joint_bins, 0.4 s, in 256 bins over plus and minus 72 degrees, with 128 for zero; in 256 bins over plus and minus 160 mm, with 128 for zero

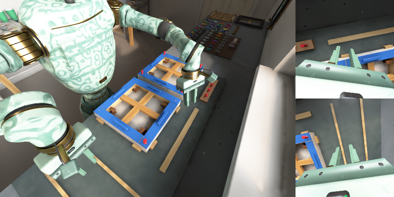R joints 121 66 -106 105 120 -97 68, 526 -361 159, 21 -1 -98, 1 -100 2, 27. L joints 93 14 -74 66 98 -98 55, 666 63 114, 29 -13 -95, -41 -91 0, 29. Torso joints 255. Base. Camera 720 -350 562, -36 54 -76, 82 57 1

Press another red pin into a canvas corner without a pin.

128 128 128 128 128 128 128 62 129 138 130 113 129 124 133 68 128 128 128 128
